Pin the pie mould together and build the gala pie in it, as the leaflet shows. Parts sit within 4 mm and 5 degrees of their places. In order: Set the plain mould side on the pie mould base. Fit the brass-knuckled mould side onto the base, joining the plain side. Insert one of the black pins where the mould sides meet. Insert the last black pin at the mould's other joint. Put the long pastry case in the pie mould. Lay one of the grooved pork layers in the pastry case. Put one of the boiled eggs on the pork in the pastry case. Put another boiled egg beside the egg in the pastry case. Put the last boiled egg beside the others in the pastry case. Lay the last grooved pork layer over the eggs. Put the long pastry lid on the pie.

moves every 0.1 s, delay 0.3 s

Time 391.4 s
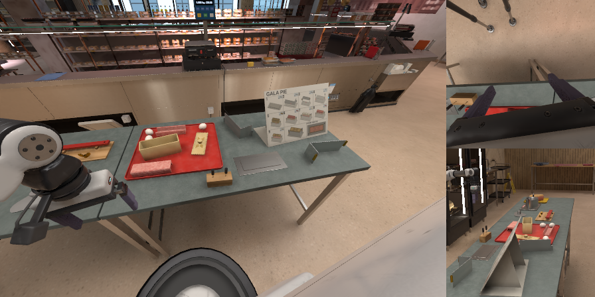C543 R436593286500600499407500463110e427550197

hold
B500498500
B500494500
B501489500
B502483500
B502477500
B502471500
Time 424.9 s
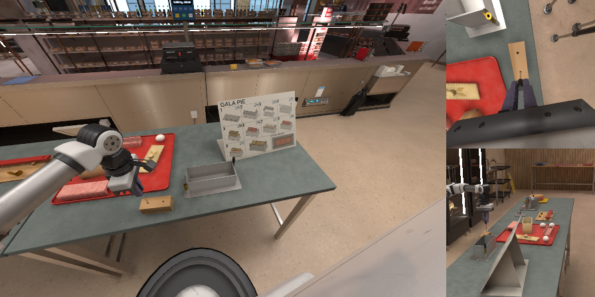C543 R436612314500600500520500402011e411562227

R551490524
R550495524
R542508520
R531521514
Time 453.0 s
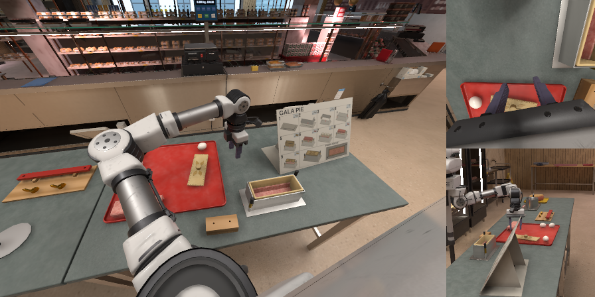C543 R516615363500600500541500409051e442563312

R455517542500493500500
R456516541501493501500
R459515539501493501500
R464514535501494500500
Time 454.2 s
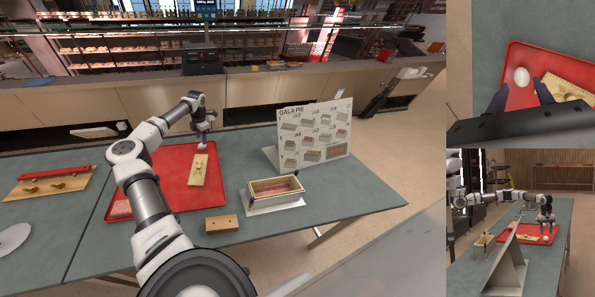C543 R477630399499600500560501420051e444573315

hold
hold
R501500501
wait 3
R499507498500501500497
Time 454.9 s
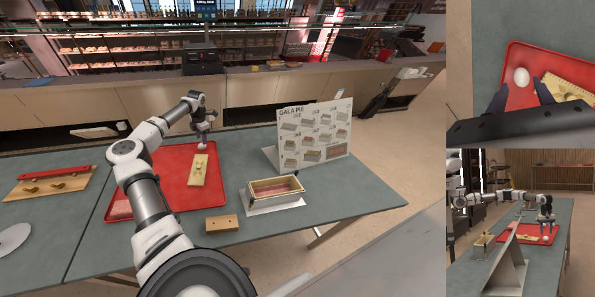C543 R478630400500600500560500420051e444573315

R499515496
R499519497
R499516498
R500510499500500500497
R500504500
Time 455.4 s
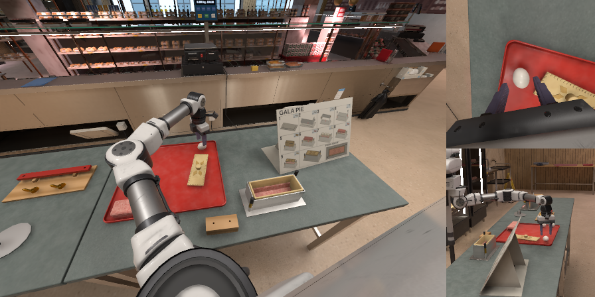C543 R477633399499600500559500419051e443574315

hold
R500500500500500500497
R500500500
R500500500500500500497
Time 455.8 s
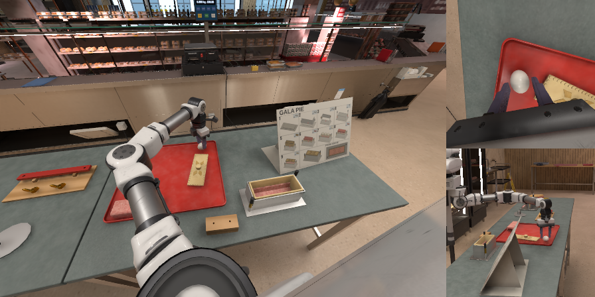C543 R477637398500600500559500419045e443576314

hold
R500500500500500500497
hold
R500500500500500500497
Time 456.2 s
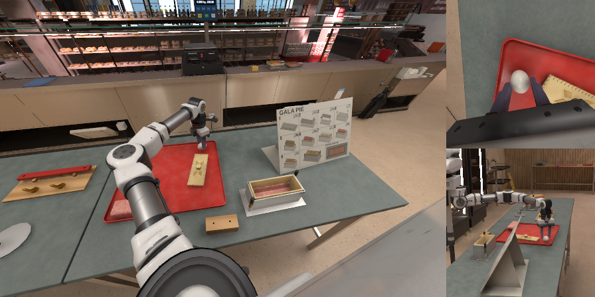C543 R477637398500600500559500419039e443576314

hold
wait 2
R501488499
R504474497500501500496
R512462492500502500509
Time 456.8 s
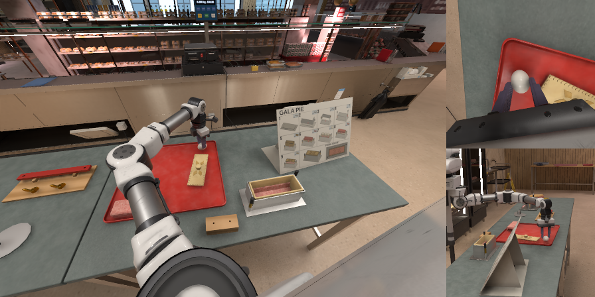C543 R477637398500600500559500419035e443576314

R520458485500503500500
R531460477500504500500
R539465471500505499500
R544472467500506499500
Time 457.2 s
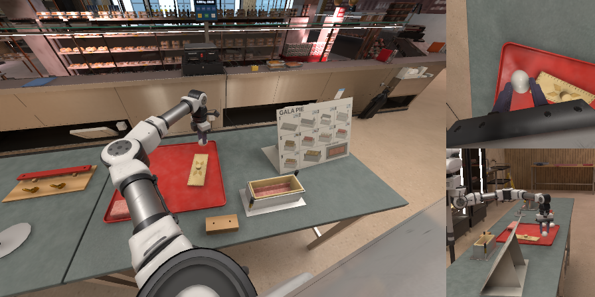C543 R480626396500600500558500418035e442572314

R546478465499506500500
R549483464499507500500e505494503
R550486463499507500500e508494505
R549487463499507499500
